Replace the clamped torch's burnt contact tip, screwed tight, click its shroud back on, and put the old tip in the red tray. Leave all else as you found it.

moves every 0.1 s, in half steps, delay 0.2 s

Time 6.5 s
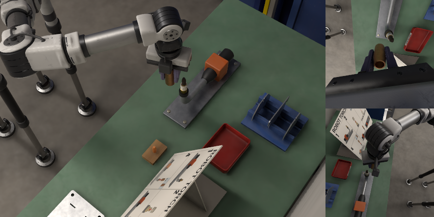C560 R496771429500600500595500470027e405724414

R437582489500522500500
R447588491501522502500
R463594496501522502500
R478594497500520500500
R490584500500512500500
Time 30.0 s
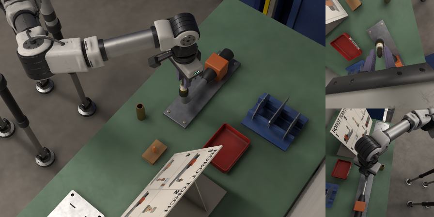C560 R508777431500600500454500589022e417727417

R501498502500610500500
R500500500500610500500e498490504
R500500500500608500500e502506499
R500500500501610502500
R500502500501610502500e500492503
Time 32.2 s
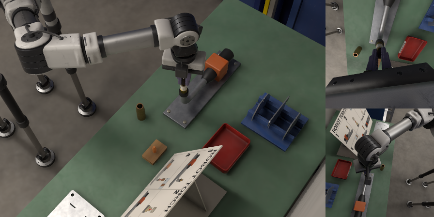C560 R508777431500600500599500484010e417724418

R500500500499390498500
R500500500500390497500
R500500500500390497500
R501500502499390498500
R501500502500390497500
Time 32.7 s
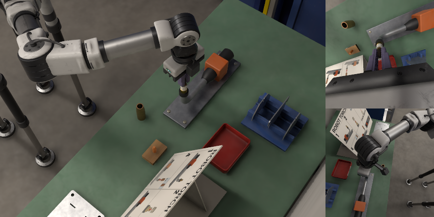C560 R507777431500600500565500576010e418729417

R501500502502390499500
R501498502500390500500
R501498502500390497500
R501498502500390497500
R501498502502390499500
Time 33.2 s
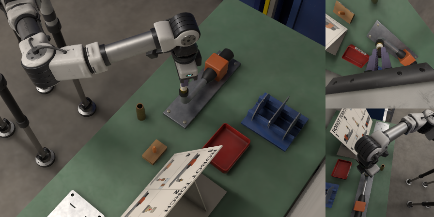C560 R507777431499600499468500595010e419734416

R501498502502390499500
R500498503502390499500e500502500
R500498503502392499500e496492501
R500498503502392499500
R500498503502390499500
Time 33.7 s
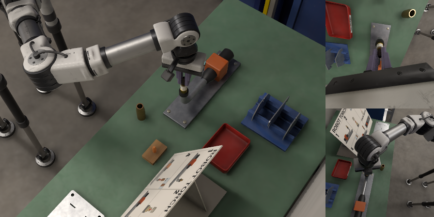C560 R507777431500600500402500521010e419737415

R500498503502390499500
R500498503502390499500e496490501
R500498503502390499500
R500498503502390499500
R498498501502390499500
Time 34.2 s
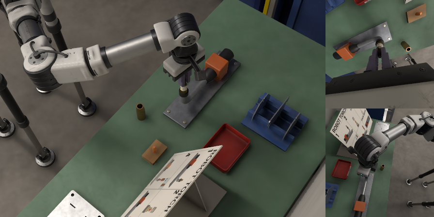C560 R508777431500600500432500427010e419736415

R498498501502398499514
R498498501502436499512
R498498501502476499500
hold
hold
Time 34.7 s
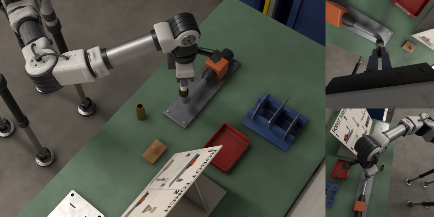C560 R508777431500600500506500400010e420739415

hold
R500502500500502500500
hold
hold
hold
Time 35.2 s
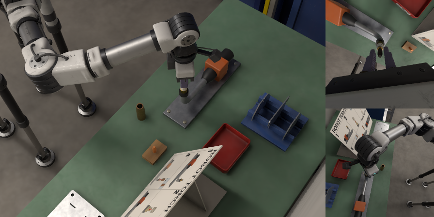C560 R507776432500600500506500400022e419739415

R502500499500546500500
R502500499500592500500
R500500500500608500500
R500500500501610502500
R500500500501610502500
R500500500500610500500
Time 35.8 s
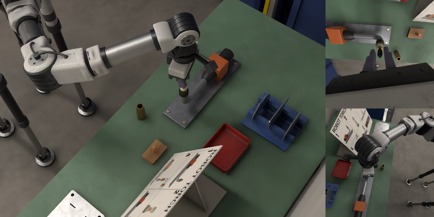C560 R508777431500600500453500412022e419737415

R500500500500610500500e492476503
R500498500500610500500
R500500500500610500500
R500500500500608500500
R500500500502608499500
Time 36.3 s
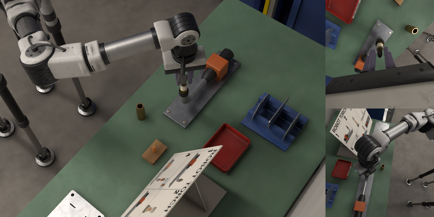C560 R508776431500600500400500496022e418731416

R500500500502610499500
R500500500501610502500
R500500500501610502500
R501500502500610500500e500492503
R500500500500610500500e500502500
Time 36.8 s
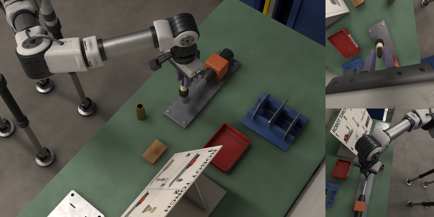C560 R508776431500600500445500584022e417726417

R502500499500608500500
R502498499500610500500e501498502
R500498500501610502500e502504499
R500502500501610502500
R500500500500610500500e502504499
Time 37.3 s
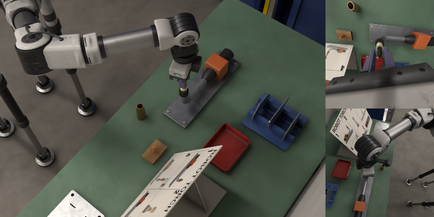C560 R508776431500600500544500590022e417725418

R498498501500608500500
R499502498501610502500e500494503
R500500500501602502500e503506498
R501500502500564500500e502518493
R500500500
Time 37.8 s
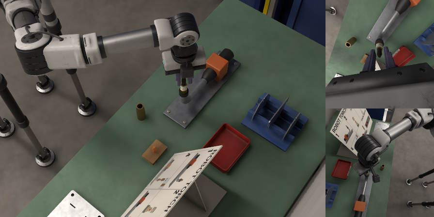C560 R508776431500600500600500508022e417724418

hold
R500500500501500502478
hold
R500500500500500500500
hold
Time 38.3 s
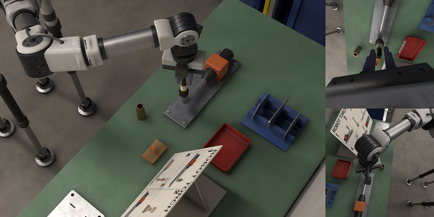C560 R508776431500600500598500479022e417726418

hold
hold
hold
hold
R500500500499454498500
R500500500499408498500
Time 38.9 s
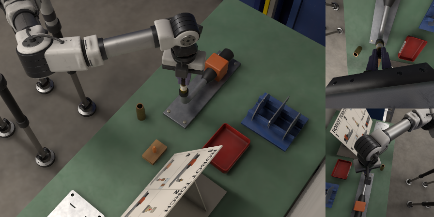C560 R508776431500600500598500479010e417726418

R500498500500390500500
R501498502499390498500
R501498502499390498500
R501498502500390497500
R500498500500390497500
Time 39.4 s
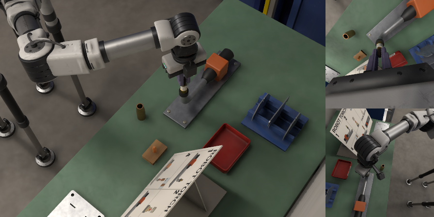C560 R507776431500600500585501552010e418730416

R500498500499390498500
R501496502499390498500
R501496502500392497500
R501496502502392499500
R501496502500390497500
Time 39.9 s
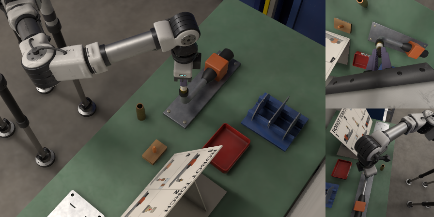C560 R507776431499600499498501600010e419734415

R501496502500390497500e497496500
R501496502502390499500
R501496502502390499500
R501496502499390498500
R501496502500390497500e500500500
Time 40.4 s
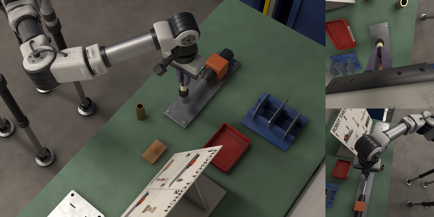C560 R507776431500600500413500550010e419736415

R501496502502390499500e497484502
R501494502500390500500
R500494500500390500500
R501494502500390497500
R501494502500390497500
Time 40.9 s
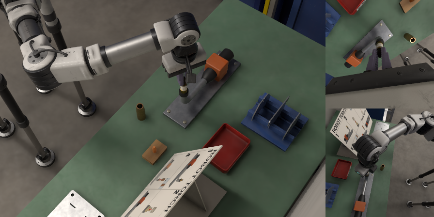C560 R507776431499600500413499451010e419736415

R501494502500390500500
R500494500500398500500
R500498500500436500500
R500502500
hold
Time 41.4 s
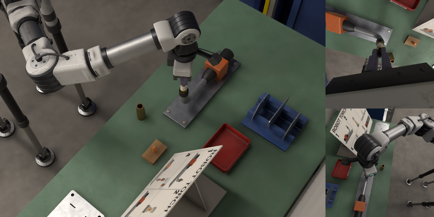C560 R508775431500600500496500400010e420739415

hold
R500488500
R502478496500504497500
R519478479497520492500
R542488459494538489500
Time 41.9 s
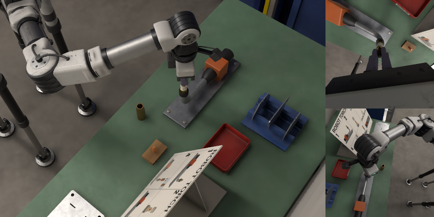C560 R508775431499600500506500400010e420739415

R561510441493548485500
R572530430493552482500
R574542426495552481500
R572546427496550482500
R571550428498548481500
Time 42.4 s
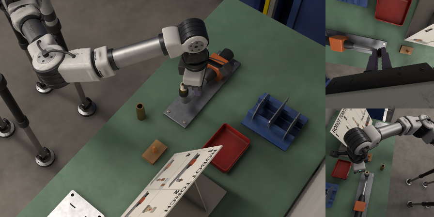C560 R520774420509599495472497404010e425738418

R569554432498546478500
R556558445499544480500
R540554460499538483500
R521534478498522488500
hold
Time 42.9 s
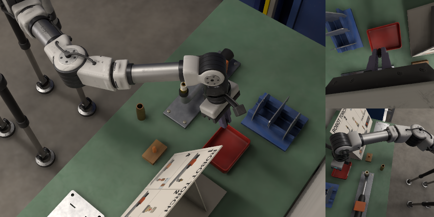C560 R538788402522597487433505426010e436746423

hold
hold
R503524500
R506548501
R508564501
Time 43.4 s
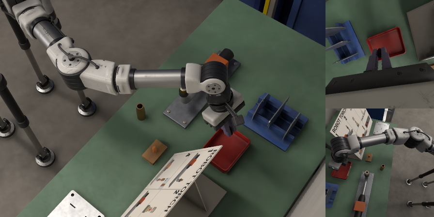C560 R541793399525595484426508433010e436748422

R506566501
R503562500
R502552499
R500540500
R500530500
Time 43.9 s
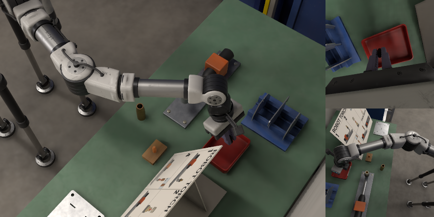C560 R542808399525596484427508433010e437756423

R500516500
hold
hold
hold
R500498500500500500516
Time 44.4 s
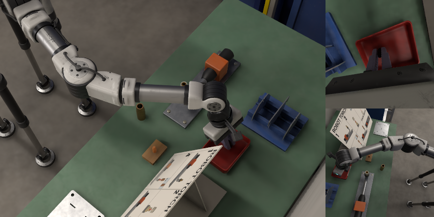C560 R542815399525595484427508433010e437759423

hold
R500500500
hold
hold
hold
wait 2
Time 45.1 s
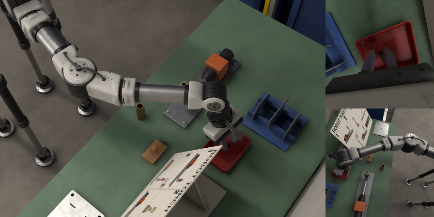C560 R542815399525595484427508433026e437759423

R500484500
R500468500
R500454500
R499444498501500502500
R497424500501494504500
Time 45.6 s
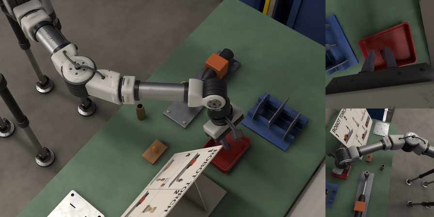C560 R542810399525595484427508433026e437757423

R490402500502488509500
R474396500503484513500
R455406498504480515503
R424438494505480516500
R400474493505480516504
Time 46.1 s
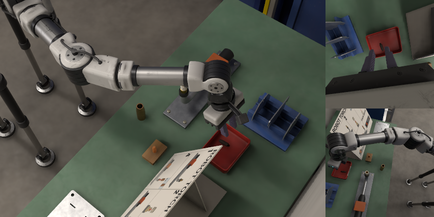C560 R538787399519597488433504426026e439746425

R390510490506480513500
R391532492506484511500e402524448
R394546492506486511500
R395552494506486511503
R398558494506486511500
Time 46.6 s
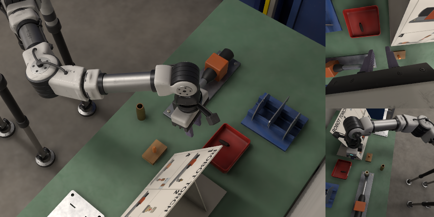C560 R511785397509599494447500415030e419743414

R404562495506486511500
R422564495505488509500
R443560496505490506500
R470538498504492505500
hold
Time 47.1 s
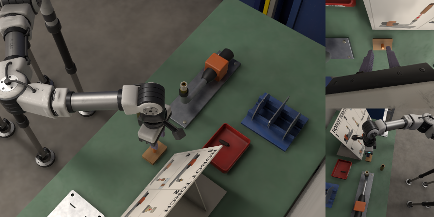C560 R487801395501600499458499409033e397751406

hold
hold
R500520500
R500540500
R502548499
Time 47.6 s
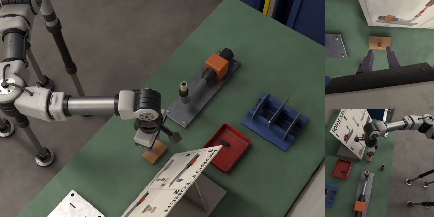C560 R485804395500600500460500408033e394753406

R502542499
R503526500
hold
R500500500
R500500500500500500467
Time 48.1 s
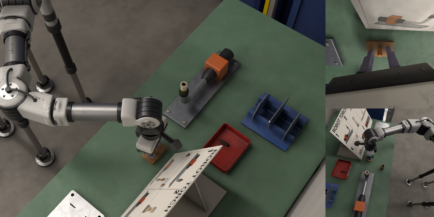C560 R485814394500600500460500408033e394758406

hold
hold
hold
hold
hold
hold
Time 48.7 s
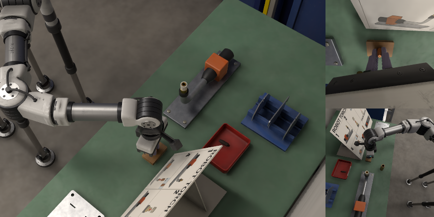C560 R485814394500600500460500408010e394758406

hold
R499484498
R500466500
R503446508500494500500
R511434520500486500500
R522424534500482500500
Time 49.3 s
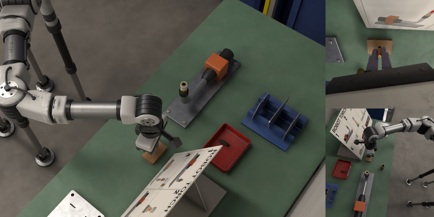C560 R485809395500600500460500408010e394757406

R530420548500480500500
R536424558500478500500
R538430564500478500500
R542434569500480500500
R543438570501480502500
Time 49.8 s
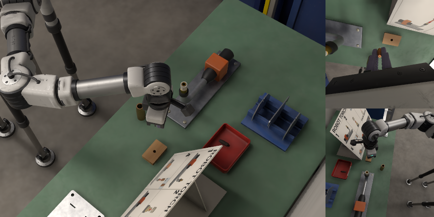C560 R493789407500600500478500402010e401746408

R544440572500478500500
R543448570500478500500
R540466563500478500500
R531486552500480500500
R518498529502488499500
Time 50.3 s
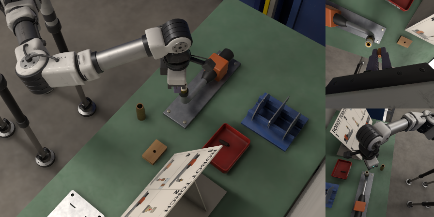C560 R504773426500600500498500400010e415737413

hold
hold
hold
R502512499
R502522499
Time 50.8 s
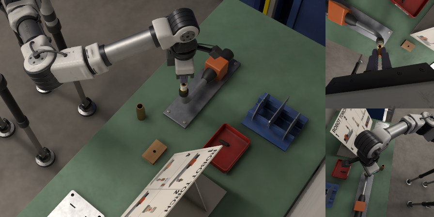C560 R507772431500600501505501400010e420736415

R502524499
R500518500
hold
R502508499
hold
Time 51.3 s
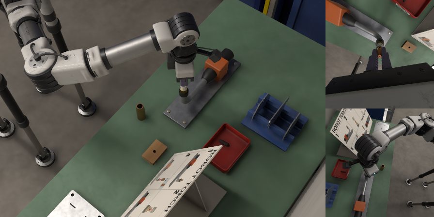C560 R507776431500600500505500400010e419738415

hold
R500508500500546500500e498508497
R500508500500592500500e499500498
R500508500501608502500
R500508500501610502500
R500508500501612502500
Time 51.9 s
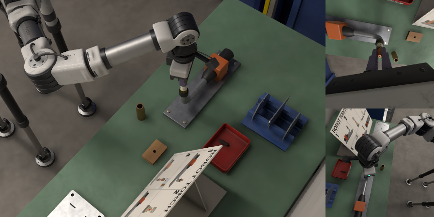C560 R507776431500600500463500407010e419738415

R500508500501612502500
R500508500503612500500
R500508500503612500500
R500508500501612502500
R500508500501610502500
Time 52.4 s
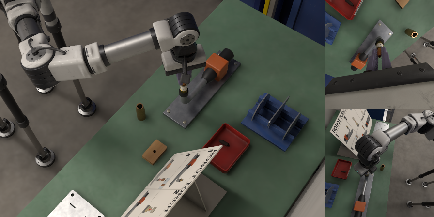C560 R507776431500600500401500485010e418734415

R500508500503610500500
R500508500503612500500
R500508500501612502500
R500508500501612502500
R500508500501612502500
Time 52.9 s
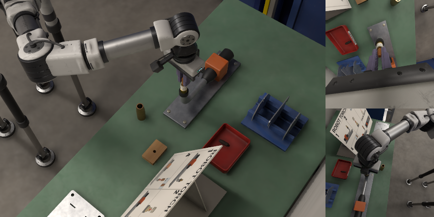C560 R508776431500600500437500578010e418730416

R500508500501612502500
R498508501501612502500
R498508501501610502500e499504498
R498508501501610502500e500508497
R498508501501612502500e503508498
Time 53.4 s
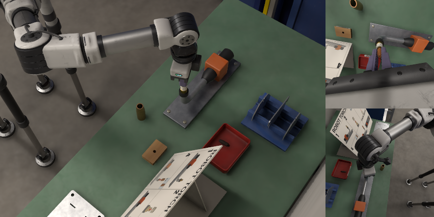C560 R508776431501600500536500593010e417724418

R498508501501612502500e502510496
R498508501501610502500
R498508501503610500500e499502498
R500508500503612500500e502510496
R500508500503612500500e500500500
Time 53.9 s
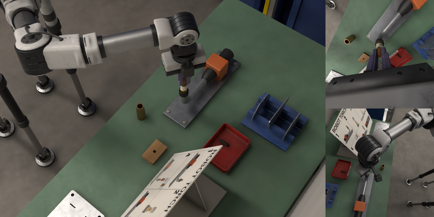C560 R508776431500600499599500517010e417724418

R501508502503612500500
R501508502501612502500
R501508502501604502500
R500508500503564500500
R500508500502524499500
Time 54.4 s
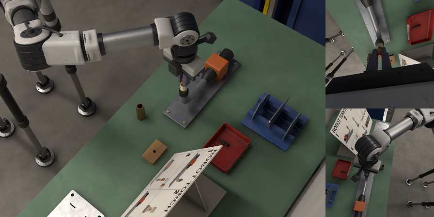C560 R508776431500600499565500424010e417722419

hold
hold
R501502502
R501496502
hold
hold
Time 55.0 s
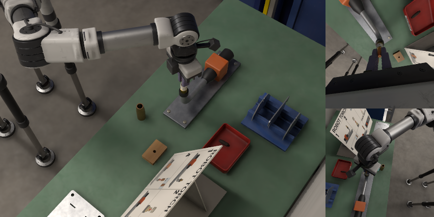C560 R508776431500600500549500413010e416720420

R500496500500500500514
R500496500500500500512
hold
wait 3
R500502500500474500500
R500500500500430500500
